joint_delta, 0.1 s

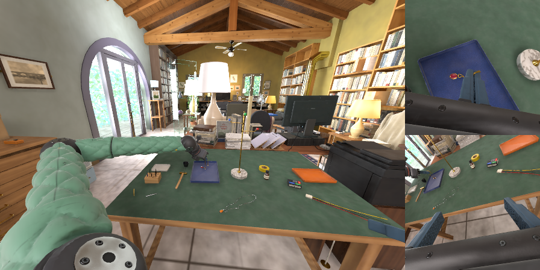R joints 60 54 -46 142 66 -59 -135, 581 -68 204, 50 73 -46, 72 -65 -24, 110. L joints 51 97 -53 121 -116 50 44, 674 624 87, 69 8 -72, 12 -99 0, 0. Torso joints 484. Camera 122 70 489, 66 69 -29, 72 -69 0

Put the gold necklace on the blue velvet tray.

L488504491519491506518499
